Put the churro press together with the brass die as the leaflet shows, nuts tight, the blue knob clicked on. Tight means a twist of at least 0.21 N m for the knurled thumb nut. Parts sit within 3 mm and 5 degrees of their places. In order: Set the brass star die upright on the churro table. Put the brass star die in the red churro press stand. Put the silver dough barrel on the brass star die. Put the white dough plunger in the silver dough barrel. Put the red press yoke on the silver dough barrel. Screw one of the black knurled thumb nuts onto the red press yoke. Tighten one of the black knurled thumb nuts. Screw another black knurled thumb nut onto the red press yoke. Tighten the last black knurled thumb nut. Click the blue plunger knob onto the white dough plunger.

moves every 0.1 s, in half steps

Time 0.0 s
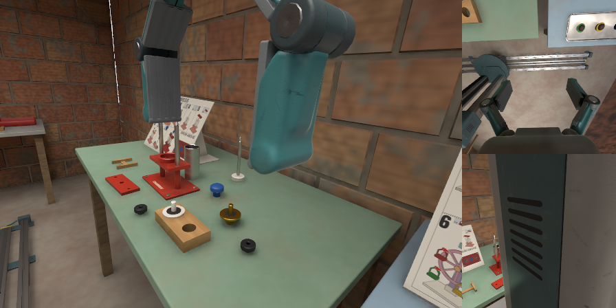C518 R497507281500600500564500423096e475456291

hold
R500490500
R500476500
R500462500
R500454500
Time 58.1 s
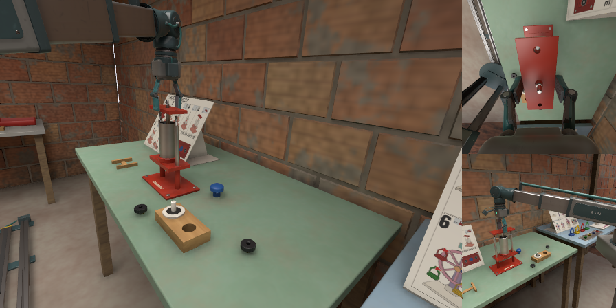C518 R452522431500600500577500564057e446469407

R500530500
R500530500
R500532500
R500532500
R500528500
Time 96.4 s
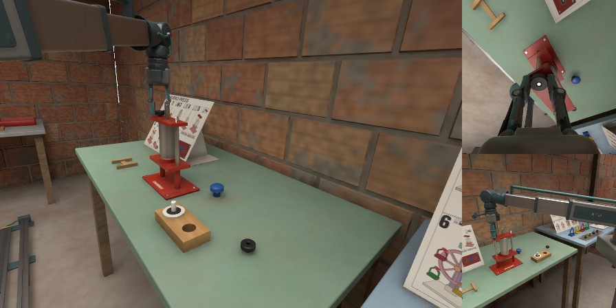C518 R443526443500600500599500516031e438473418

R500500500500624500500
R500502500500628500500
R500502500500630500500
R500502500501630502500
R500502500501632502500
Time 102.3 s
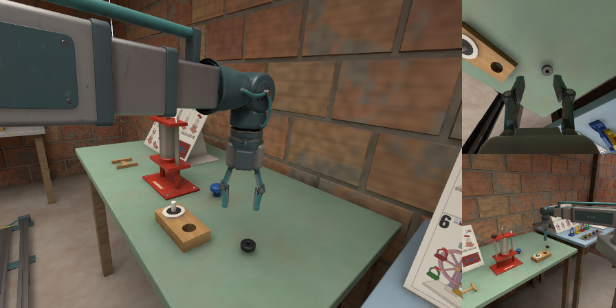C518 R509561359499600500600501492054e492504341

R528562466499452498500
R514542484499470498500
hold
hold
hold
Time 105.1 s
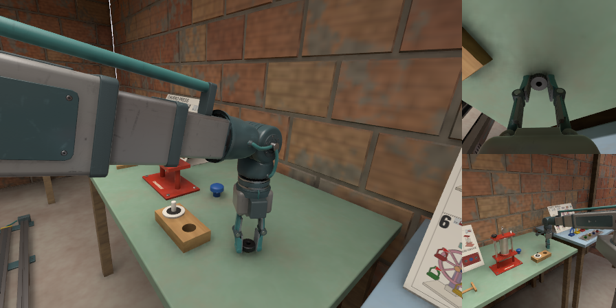C518 R514583354500600500598500519029e496521338

R498470501500496500500
R494452509500476500500
R486438518500454500500
R468424539500434500500
R452414558500426500500
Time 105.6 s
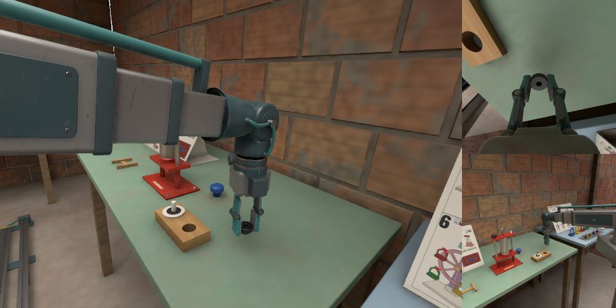C518 R511571357500600500590500543029e494513340

R439410576500426500500
R431412583501428502500
R429414587501426502500
R427414590501422502500
R427416590500418500500
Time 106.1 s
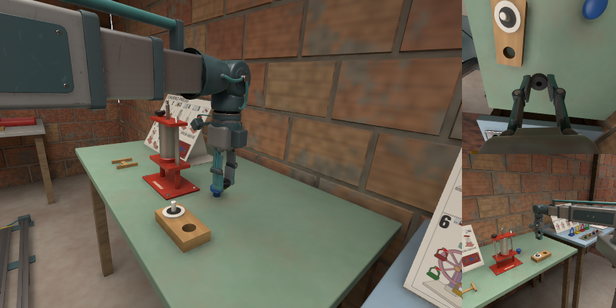C518 R499555373500600500561500580029e483498353

R427416590500416500500
R427418590500416500500
R427416590501416502500
R427416590501416502500
R427416590501416502500
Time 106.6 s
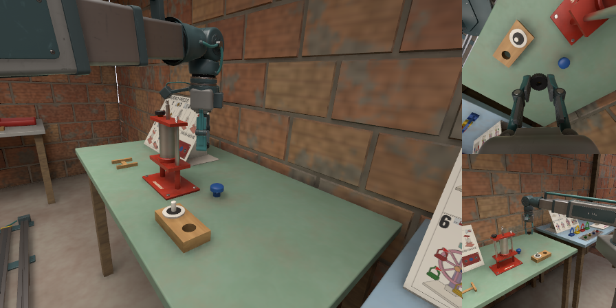C518 R483536393500600500500500600029e472483370

R427418590500416500500
R425418591500418500500
R425418591500422500500
R427422590498426501500
R433436582500428500500
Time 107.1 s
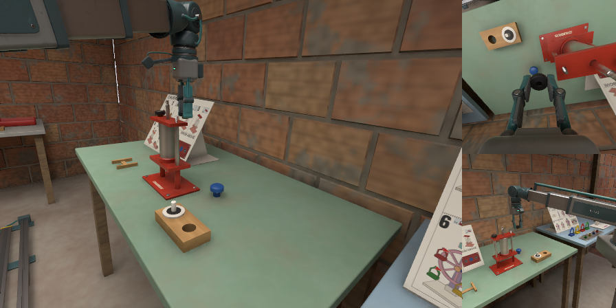C518 R468520412501600500447501585029e460469387

R443454571501430502500
R458476550501438502500
R473496533501448502500
R486512516500460500500
R494520509500472500500
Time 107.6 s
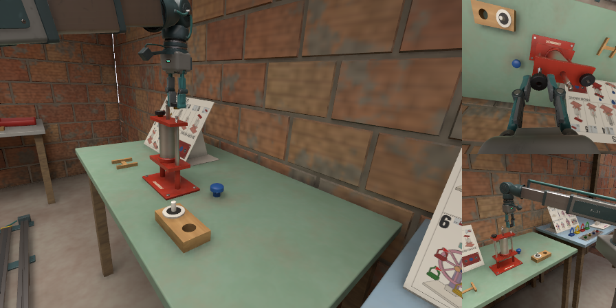C518 R462517420500600500419500558029e454465397

R498516504500484500500
hold
hold
hold
hold
R499508498
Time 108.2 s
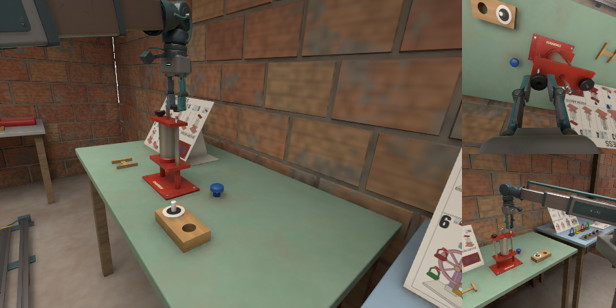C518 R461518421500600500416500554029e453466397

R499518498
R499526498
R499530498
R500530500
R500526500500508500500
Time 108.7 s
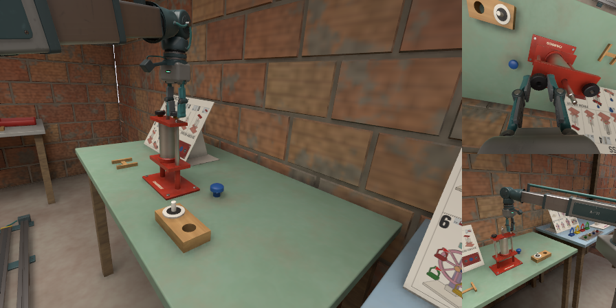C518 R461524420500600500416500554029e453470397

R500518500500546500500
R500508500500590500500
R500502500500624500500
R500502500500640500500
R499502498500646500500
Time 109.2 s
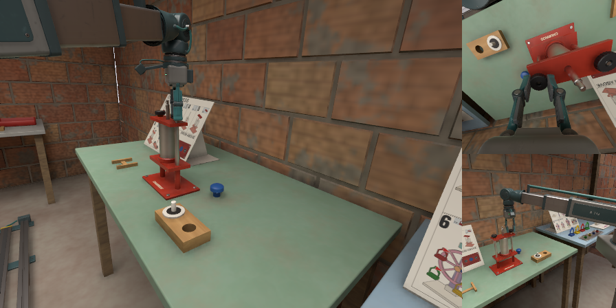C518 R461525420500600500469500595029e453472397

R499502498500650500500
R499502498500650500500
R499502498500650500500
R499502498500650500500
R499502498500650500500
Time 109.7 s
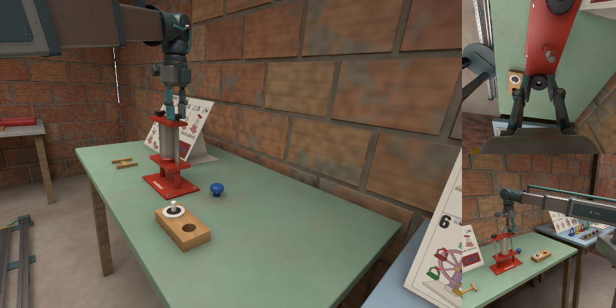C518 R461525420500600500567500575029e453472397

R499504498500650500500
R499504498500650500500
R499504498500650500500
R499504498500650500500
R500504500500648500500
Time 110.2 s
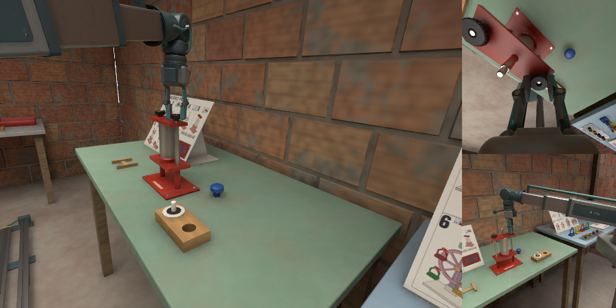C518 R461525420500600500598500480029e453472397

R500504500500648500500
R500504500500650500500
R500504500500650500500
R500504500500650500500
R500504500500650500500
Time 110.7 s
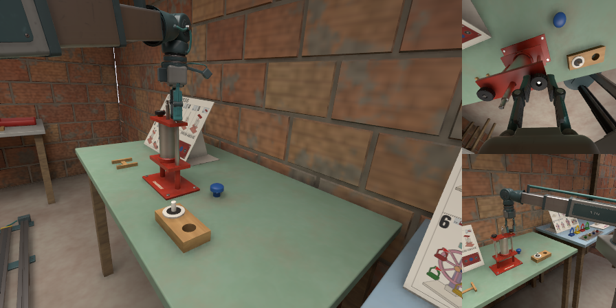C518 R461525420500600500533500405029e453472397

R500504500500650500500
R500504500500650500500
R500504500500650500500
R500504500500650500500
R500504500500650500500
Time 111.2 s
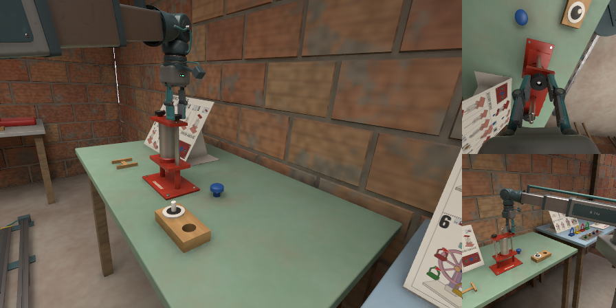C518 R461525420500600500435500424029e453472397

R500504500500650500500
R500504500500650500500
R500504500500642500500
R500504500500602500500
R500504500500558500500
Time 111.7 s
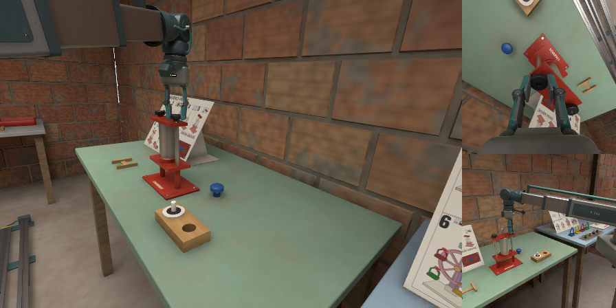C518 R461525421500600500400500501029e453472397

hold
hold
hold
hold
R500504500500496500511
R500504500500484500500
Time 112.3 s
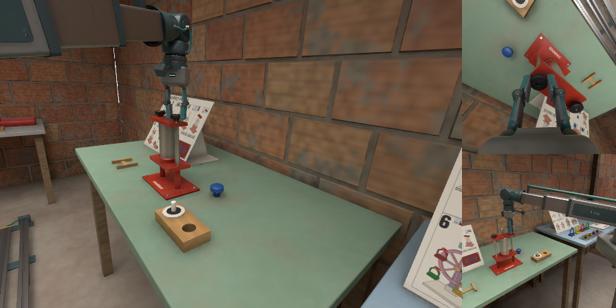C518 R461525421500600500401500512030e453472397

R499502498500446500500
R499500498500404500500
R499498498500372500500
R500500500500358500500
R500500500500354500500
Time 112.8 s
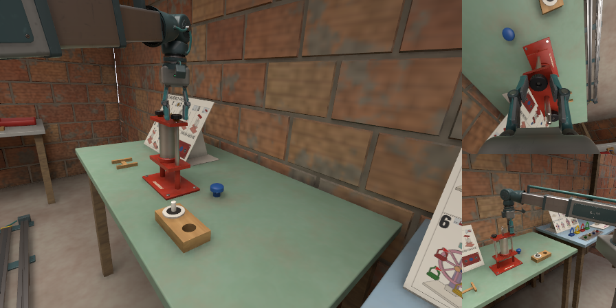C518 R461526420500600500412500452041e453473397

R500500500500352500500
R500500500500350500500
R500500500500350500500
R500500500500350500500
R500500500500350500500
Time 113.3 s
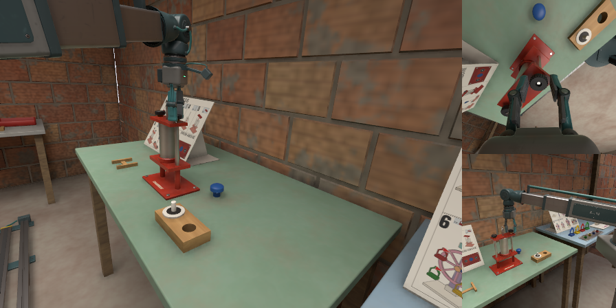C518 R461526420500600500497500400041e453472397

R500500500500350500500
R500500500500350500500
R500500500500352500500
R500500500500352500500
R502500499500350500500
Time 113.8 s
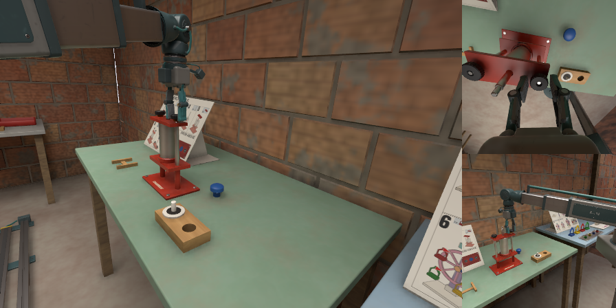C518 R461525420500600500585500447041e453472397

R502500499500350500500
R502500499500350500500
R500498500500350500500
R500498500500350500500
R500500500500350500500
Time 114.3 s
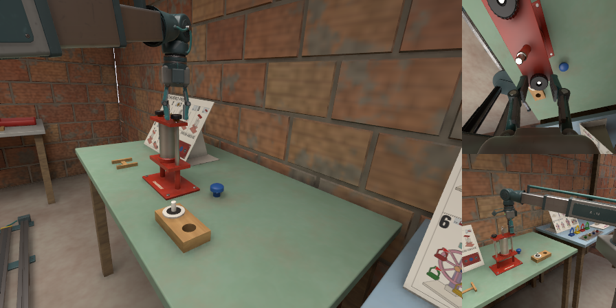C518 R461525420500600500588500547041e453472397

R501500502500352500500
R501500502500352500500
R501500502500352500500
R500500500500350500500
R498500501500350500500
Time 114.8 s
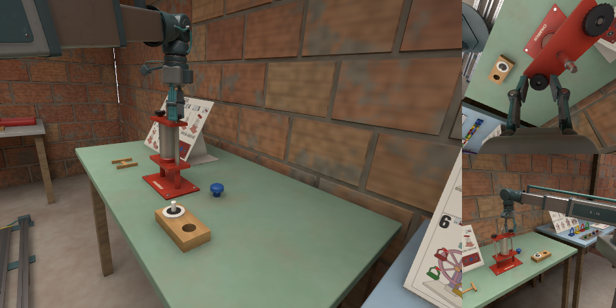C518 R461525420500600500505500600041e453472397

R498500501500350500500
R498500501500350500500
R500500500500358500500
R500500500500396500500
hold
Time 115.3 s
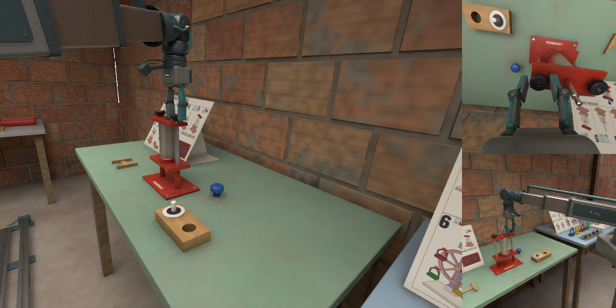C518 R461525420500600500420500559041e453472397

hold
hold
hold
hold
R500500500500504500460
R500500500500514500500
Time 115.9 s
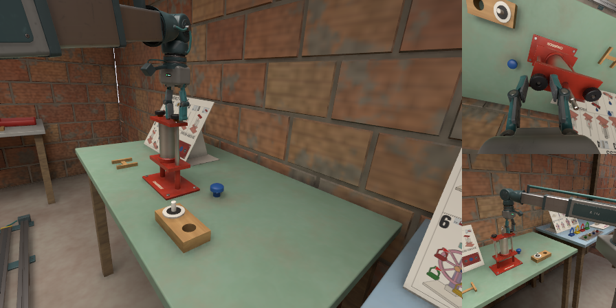C518 R461525420500600500414500551041e453472397

R500500500500552500500
R500500500500594500500
R500500500500628500500
R500500500500642500500
R500500500500648500500
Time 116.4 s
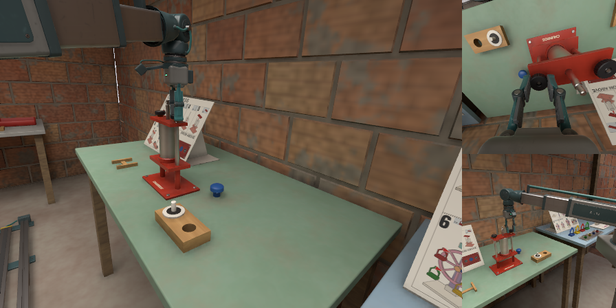C518 R461525420500600500451500587030e453472397

R500500500500650500500
R499500498500650500500
R499500498502650499500
R499500498502650499500
R499500498500650500500
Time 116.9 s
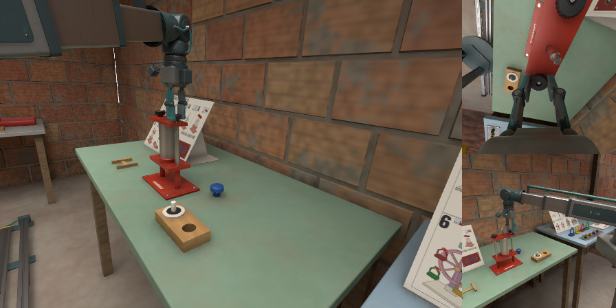C518 R461525420500600500559500581029e453472397

R499500498500650500500
R499500498500648500500
R499500498500648500500
R499500498502650499500
R499500498500650500500
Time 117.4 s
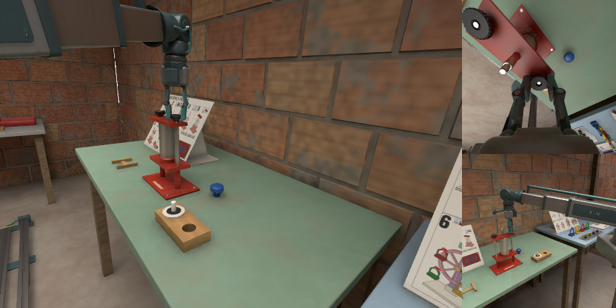C518 R461525420500600500600500491029e453472397

R499500498500650500500
R499500498500650500500
R499500498500650500500
R499500498500650500500
R500500500500650500500
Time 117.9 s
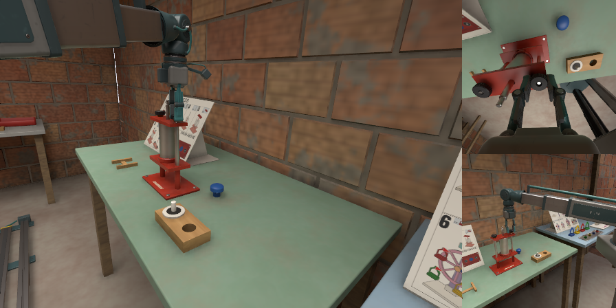C518 R461525420500600500542500409029e453472397

R500500500500650500500
R500500500500650500500
R500500500500650500500
R500500500500650500500
R500500500500648500500
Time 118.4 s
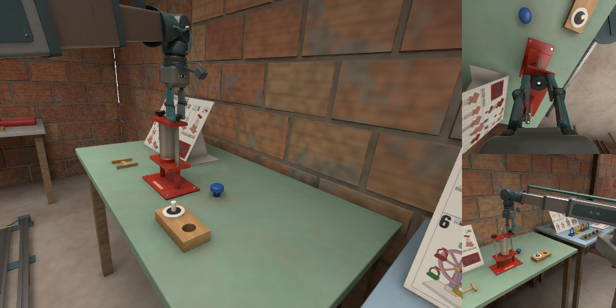C518 R461525420500600500443500418029e453472397

R500500500500648500500
R500500500500650500500
R500500500500642500500
R500500500500604500500
hold
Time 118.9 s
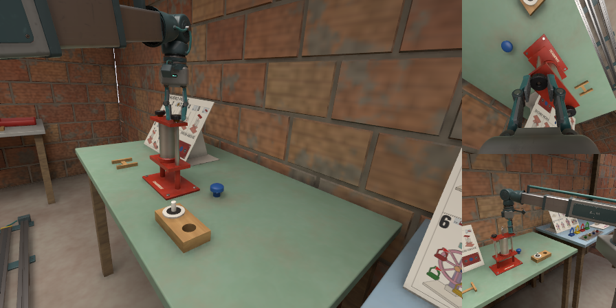C518 R461526420500600500400500495029e453473397

R500500500500524500500
hold
hold
hold
hold
R500500500500496500511
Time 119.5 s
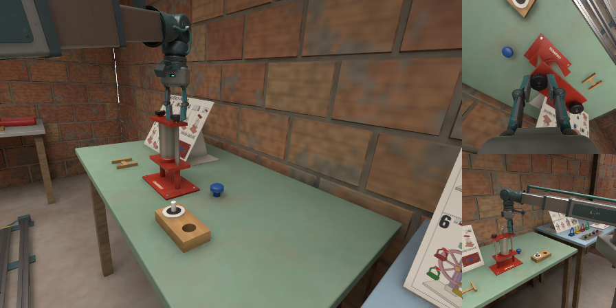C518 R461526420500600500401500512029e453473397

R500500500500486500500
R500500500500448500500
R500500500500406500500
R499500498500372500500
R499500498500358500500
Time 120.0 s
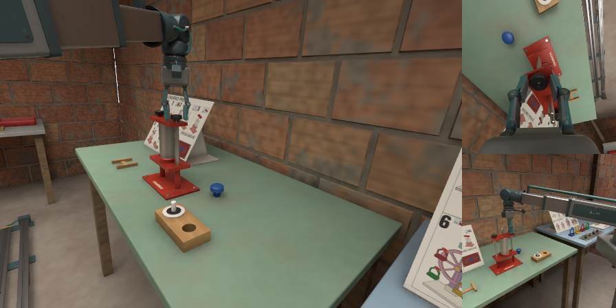C518 R461526420500600500408500461041e453473397

R499500498500352500500
R500500500500352500500
R500500500500350500500
R500500500500350500500
R500500500500350500500
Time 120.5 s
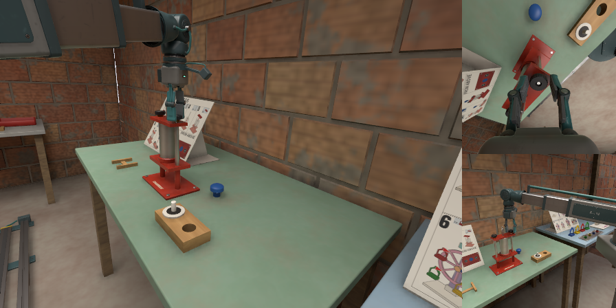C518 R461526420500600500487500401041e453473397

R500500500500350500500
R500500500500350500500
R500500500499350498500
R500500500499352498500
R500500500499352498500
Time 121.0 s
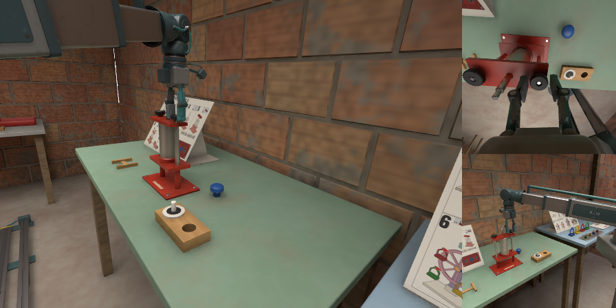C518 R461526420500600500579500439041e453473397

R500500500500352500500
R502500499500350500500
R502500499500350500500
R500500500500350500500
R500500500500350500500
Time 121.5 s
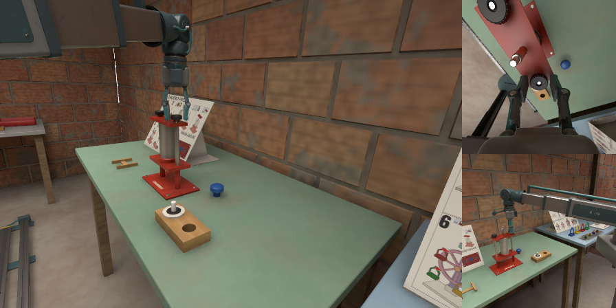C518 R461526420500600500593500537041e453473397

R500500500500350500500
R500500500500350500500
R501500502500350500500
R501500502499352498500
R501500502500352500500
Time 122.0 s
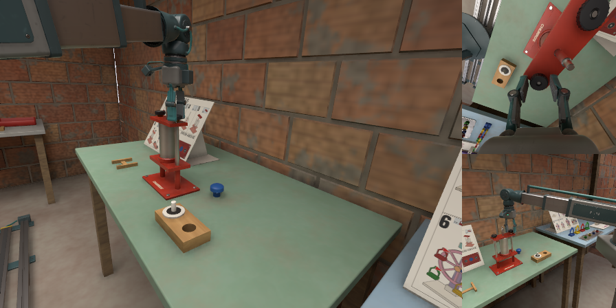C518 R461526420500600500525500597041e453473397

R498500501500350500500
R498500501500350500500
R500500500500350500500
R500500500500358500500
R500500500500398500500
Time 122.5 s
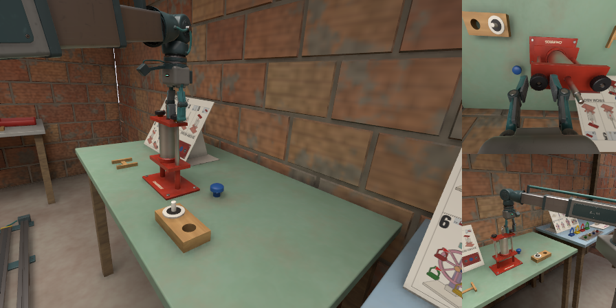C518 R461526420500600500424500565041e453472397

R500500500500442500500
hold
hold
hold
hold
R500500500500504500460
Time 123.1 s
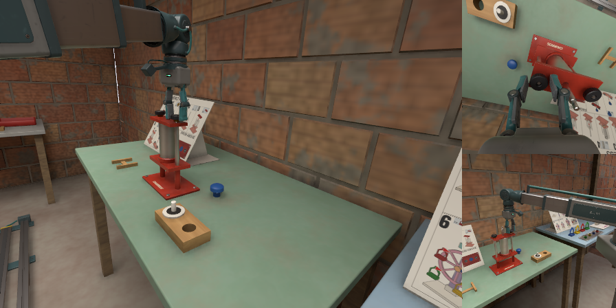C518 R461526420500600500414500551041e453472397

R500500500500514500500
R500500500500552500500
R500500500500596500500
R500500500500628500500
R500500500500642500500
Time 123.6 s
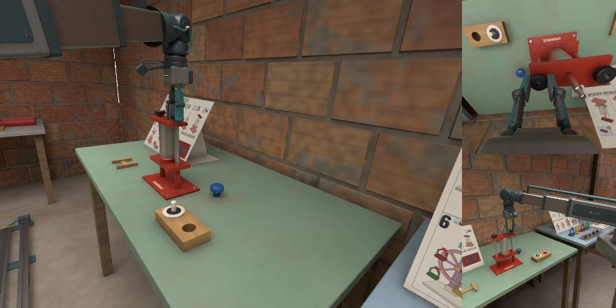C518 R461526420500600500451500587030e453472397

R500500500500646500500
R500502500500648500500
R500502500500650500500
R500502500500650500500
R499502498500650500500
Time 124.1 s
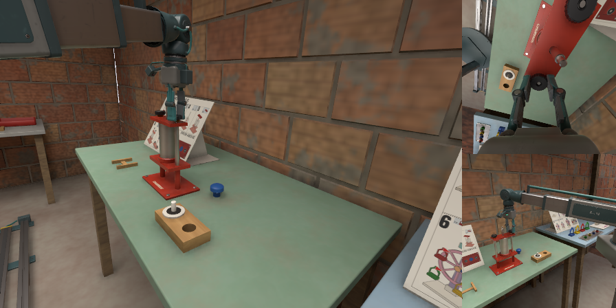C518 R461526420500600500550500587029e453473397

R499502498500650500500
R499502498500650500500
R499502498500650500500
R499502498500650500500
R499502498500650500500
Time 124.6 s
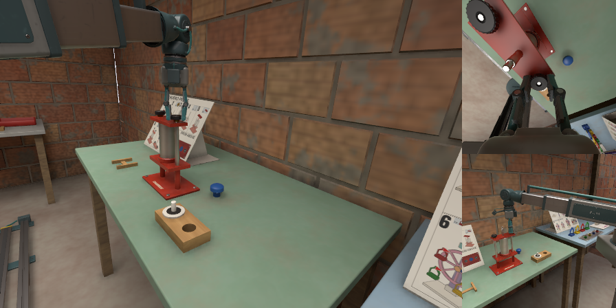C518 R461526420500600500600500501029e453473397

R499502498500650500500
R499502498500650500500
R499502498500650500500
R499502498500650500500
R499502498500648500500
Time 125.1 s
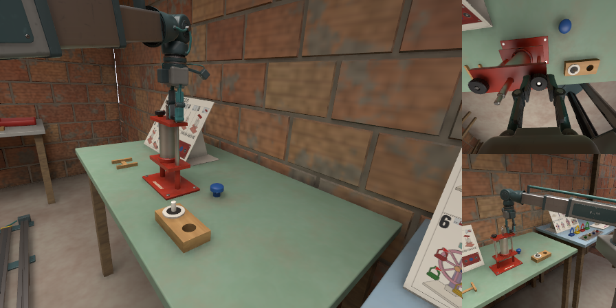C518 R461526420500600500551500414029e453473397

R499502498500648500500
R500502500500650500500
R500502500500650500500
R500502500500650500500
R500502500500650500500
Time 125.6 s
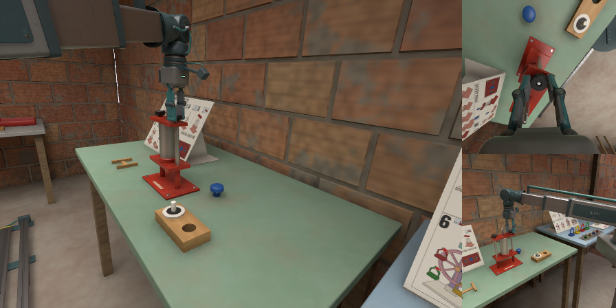C518 R461526420500600500452500412029e453473397

R500502500500650500500
R500502500500650500500
R500502500500650500500
R500502500500642500500
R500502500500604500500
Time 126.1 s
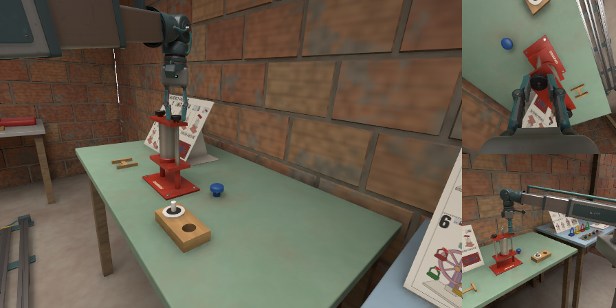C518 R461526420500600500401500486029e453473397

hold
hold
hold
hold
hold
R500502500500496500511
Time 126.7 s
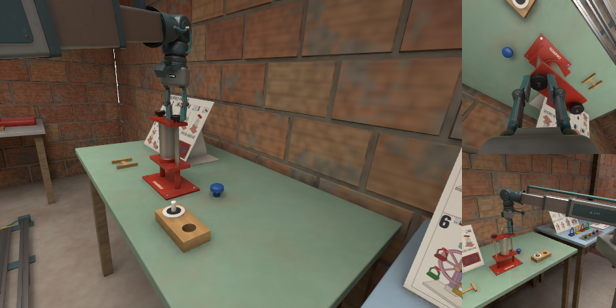C518 R461526420500600500401500512029e453473397

R500502500500486500500
R500502500500446500500
R500502500500404500500
R500500500500372500500
R500498500500358500500
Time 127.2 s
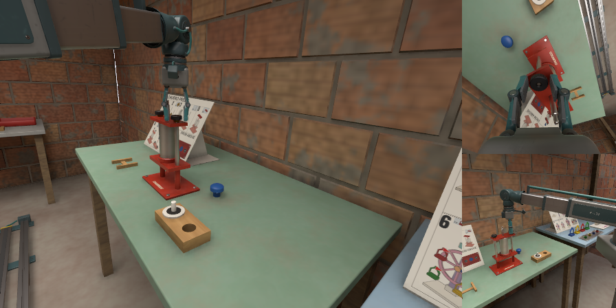C518 R461526420500600500402500480041e453473397

R500498500500352500500
R499500498500350500500
R499500498500350500500
R499500498500350500500
R500500500500350500500
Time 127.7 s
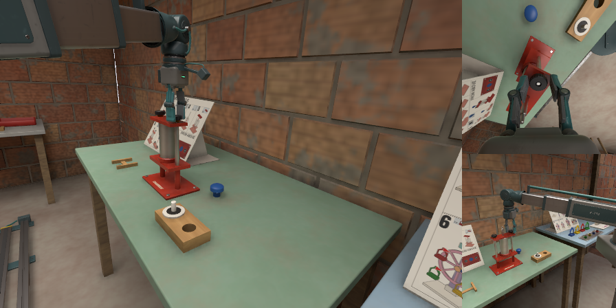C518 R461526420500600500477500403040e453473397

R500500500500350500500
R500500500500352500500
R500500500500352500500
R500500500500352500500
R500500500500350500500
